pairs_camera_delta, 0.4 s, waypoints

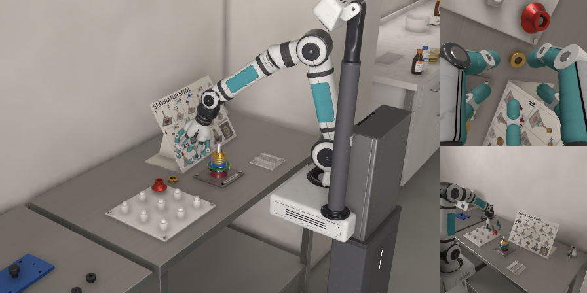R -121 26 2187, -39 78 49, -38 -62 68, 60, tips 0 -38 146, 36 -11 147, 22 31 147, -22 30 147, -36 -12 147. Base. Camera 2007, 1 -90 -44

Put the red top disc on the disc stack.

position x=-66 y=+54 z=-13 rotation rx=-3.6 ry=+5.2 rz=+13.2 grip=+1 thumb thumb_x=+0 thumb_y=+0 thumb_z=+0 index index_x=+1 index_y=-1 index_z=+1 middle middle_x=+0 middle_y=+0 middle_z=+0 ring ring_x=+0 ring_y=+0 ring_z=+0 little little_x=+1 little_y=+0 little_z=-1
